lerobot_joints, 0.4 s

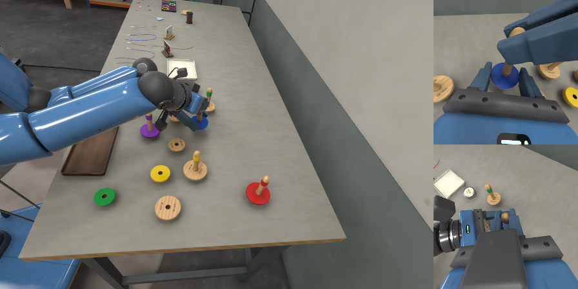R joints -39 57 42 24 -52 -31, 667 342 142, 37 70 -61, 89 -46 1, 18. L joints 26 16 96 43 -67 134, 667 342 70, 83 -30 -47, -34 -94 0, 58. Torso joints 582. Camera 705 -186 558, 4 67 -74, 99 9 14
{"right_j1.pos": -38.5, "right_j2.pos": 57.1, "right_j3.pos": 42.2, "right_j4.pos": 23.9, "right_j5.pos": -51.7, "right_j6.pos": -31.0, "right_grip.pos": 19, "left_j1.pos": 25.6, "left_j2.pos": 16.2, "left_j3.pos": 95.8, "left_j4.pos": 43.1, "left_j5.pos": -66.5, "left_j6.pos": 134.1, "left_grip.pos": 62, "t1.pos": 581.9}

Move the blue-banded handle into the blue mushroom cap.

{"right_j1.pos": -38.3, "right_j2.pos": 57.2, "right_j3.pos": 41.5, "right_j4.pos": 25.3, "right_j5.pos": -51.5, "right_j6.pos": -32.5, "right_grip.pos": 0, "left_j1.pos": 25.5, "left_j2.pos": 16.2, "left_j3.pos": 96.1, "left_j4.pos": 43.0, "left_j5.pos": -66.6, "left_j6.pos": 134.2, "left_grip.pos": 51, "t1.pos": 582.0}
